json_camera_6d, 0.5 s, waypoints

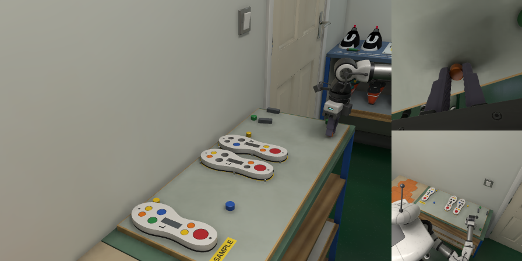R 469 2 1264, -2 87 50, 65 -36 66, 18. Base. Camera 623, -5 -90 -44
{"arm": {"position": [0.469, 0.002, 1.264], "rotation": [-0.756, -0.341, 0.560, 0.655, -0.363, 0.663], "gripper": 0.018}, "base": [0.000, 0.000, 0.000]}

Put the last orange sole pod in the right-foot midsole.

{"arm": {"position": [0.426, -0.038, 1.242], "rotation": [-0.765, -0.336, 0.549, 0.643, -0.369, 0.671], "gripper": 0.010}, "base": [0.000, 0.000, 0.000]}
